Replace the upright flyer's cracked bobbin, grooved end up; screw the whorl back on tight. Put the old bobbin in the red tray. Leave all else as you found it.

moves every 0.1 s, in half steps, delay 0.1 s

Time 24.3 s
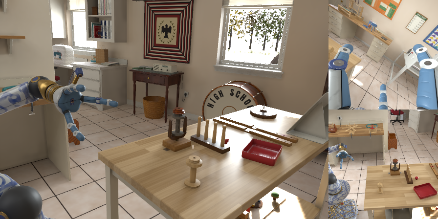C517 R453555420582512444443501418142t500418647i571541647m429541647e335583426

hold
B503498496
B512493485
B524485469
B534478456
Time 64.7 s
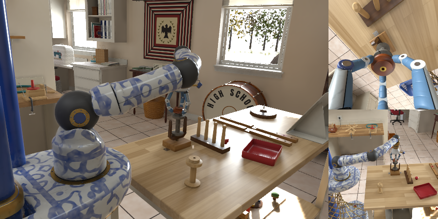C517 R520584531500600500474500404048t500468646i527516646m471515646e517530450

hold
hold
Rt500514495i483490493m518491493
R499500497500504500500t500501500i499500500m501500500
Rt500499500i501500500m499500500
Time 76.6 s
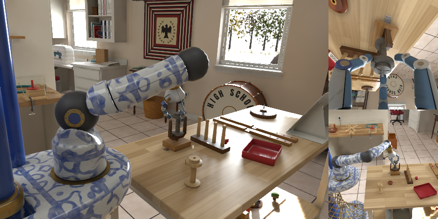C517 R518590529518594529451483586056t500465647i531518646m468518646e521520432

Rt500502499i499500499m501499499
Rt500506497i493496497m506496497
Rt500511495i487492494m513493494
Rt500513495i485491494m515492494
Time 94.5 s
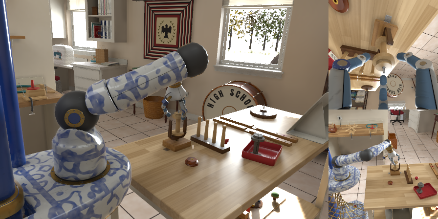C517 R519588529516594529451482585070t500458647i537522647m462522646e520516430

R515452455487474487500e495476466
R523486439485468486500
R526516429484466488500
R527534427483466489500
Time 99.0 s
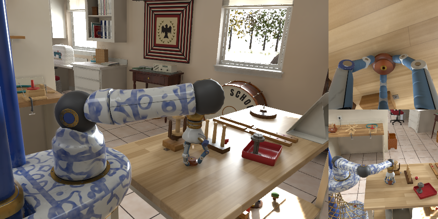C517 R533624489500600500400500509048t500469646i528516646m472517646e529538411

R495436516500466500500e495476508
R493436522500462500500e495476516
R491438525499462502500e494478520
R492438528500462500500e494478525
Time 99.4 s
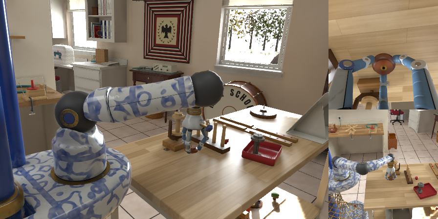C517 R532611492500600500401500486048t500469646i528516646m472516646e528533412

R490442531500464500500e493480526
R488442533500464500500e492480531
R489442536500462500500e493484533
R488444537500462500500e492486535
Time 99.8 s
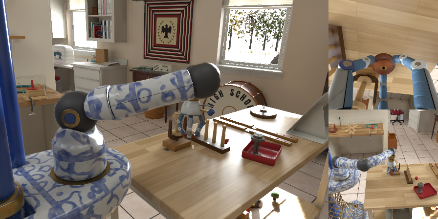C517 R530598499500600500408500460048t500469646i528516646m472516646e527528417

R488448537500464500500e491486537
R487448539500464500500e489486540
R487448539500462500500e488486542
R486448544500462500500e485488545
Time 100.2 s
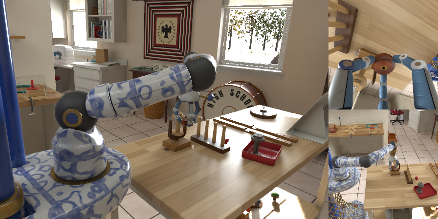C517 R528587506500600500422500437048t500470646i528516646m472516646e525525425

R486450544500464500500e484490547
R485454545500464500500
R484456547500462500500
R484460551500462500500
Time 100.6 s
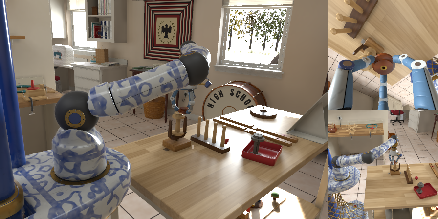C517 R525577516500600500442500419048t500470646i528516646m472516646e521523434

R483468553501464498500
R482488555501464498500
R484510551500464500500
R490534534500470500500
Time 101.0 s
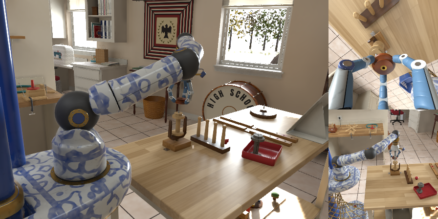C517 R521570527500600500466500406048t500470646i528516646m472516646e516522446

R496546514501480498500e507528507
R499532502501490498500
hold
R500500500
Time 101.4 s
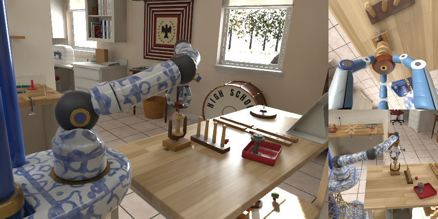C517 R520578531500600500482500402047t500470646i528516646m472516646e516527451

hold
R501500498
R500508500
R502516501
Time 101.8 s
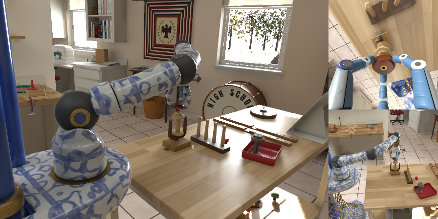C517 R520578531500600500482500402047t500470646i528516646m472516646e516527450

R503520499
R501518498
R500510500
R500506500
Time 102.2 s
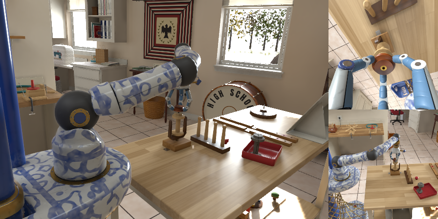C517 R520581531500600500482500402047t500470646i527516646m472516646e516528450

hold
hold
R500502500
R500504500500506500500t500526489m533482482
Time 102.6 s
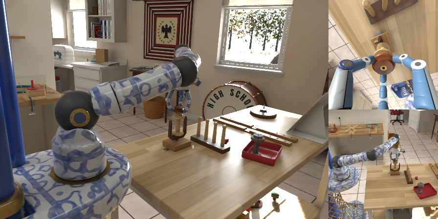C517 R520582531500600500482500402047t500470646i527516646m472516646e517528450

R500504500500544500500
R503500499500586500500e499496497
R503500499500608500500
R502500501500612500500
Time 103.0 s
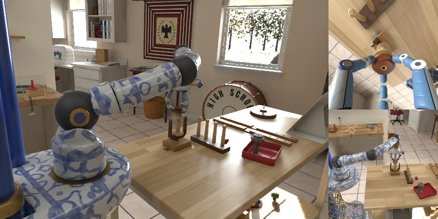C517 R520583531500600500445500417047t500470646i528516646m472517646e516528450

R500500500500612500500e496488500
R500500500500612500500
R500500500500612500500e496490500
R500500500500612500500
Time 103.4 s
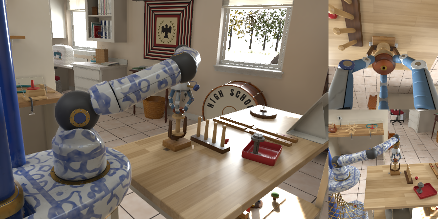C517 R520583531500600500402500483047t500470646i528516646m473517646e516525450

R501500503500612500500
R501500503500612500500e493486503
R501500503500612500500
R501500503500612500500m530481483e493488503
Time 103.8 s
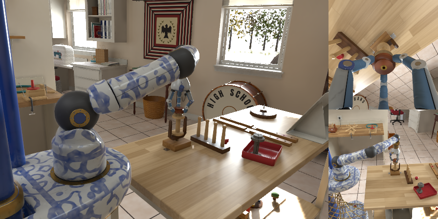C517 R520583531500600500419500559047t500470646i529515646m473517646e514522450

R501500503500612500500
R501500503503612499500
R501500503503612499500e493484500
R501498503502612501500i465484481m529481483
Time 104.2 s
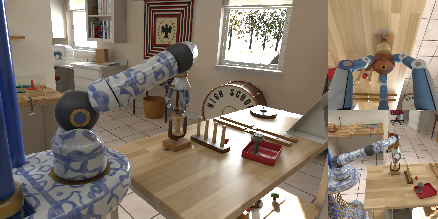C517 R520583531500600500487500599047t500469646i529515646m473517646e513518450

R502498504502612501500
R502500504500612500500e490486505
R502498504500612500500
R502498504503612499500
